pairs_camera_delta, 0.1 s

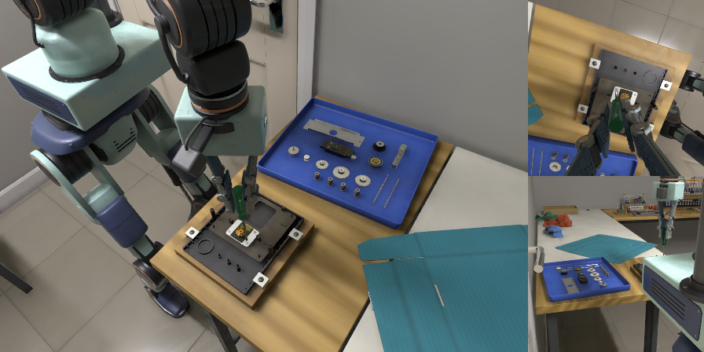R -37 35 527, 6 65 75, -100 -2 10, 16. Base. Camera 585, -6 -65 -75

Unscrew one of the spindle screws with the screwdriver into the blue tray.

position x=+0 y=+0 z=+0 rotation rx=+1.9 ry=+19.6 rz=+22.6 grip=-16 | base forward=+0 left=+0 turn_left=+0.0
